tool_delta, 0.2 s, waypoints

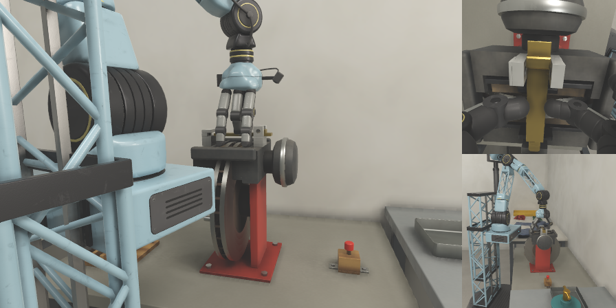R 30 69 801, 0 100 3, -29 3 -96, 16, tips 0 -23 158, 30 95 177, 0 16 160, -30 95 176. Base. Camera 414, 0 15 99, 100 2 0

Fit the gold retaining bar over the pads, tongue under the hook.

R497501498499500499485t500517489i500500500m500475483r500500500 B500500500
